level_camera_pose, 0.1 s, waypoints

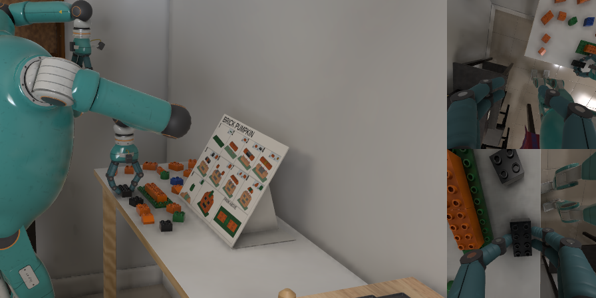R -288 658 1918, 0 100 0, -93 0 -37, 28, tips 0 -22 145, 12 22 147, -12 23 147. L -471 362 2172, -1 100 1, 57 1 -82, 55, tips 0 37 146, 12 -36 147, -12 -36 147. Base. Camera 681, 1 26 97, 100 -4 0
R428665729500600500407500463028t500500500i500500500m500500500 L382590793499600501557501418055t500500500i500500500m500500500 B500500500

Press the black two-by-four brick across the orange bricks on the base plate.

R430660730500600501407500463012t500510497i500493498m500493498 L382591793500600500557500418056
